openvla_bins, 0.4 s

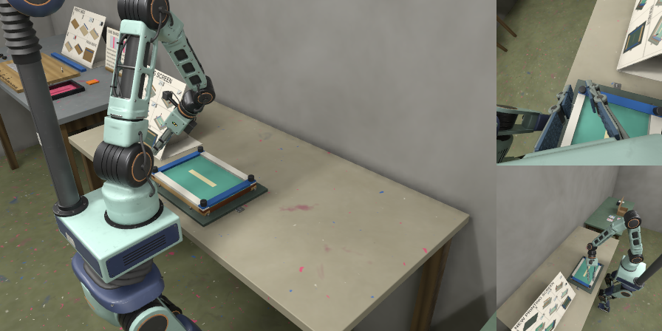R -297 -63 1530, -58 57 58, 31 -51 80, 30. Base. Camera 879, -4 -85 -52

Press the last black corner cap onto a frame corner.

151 105 105 128 127 128 165 128 128 128
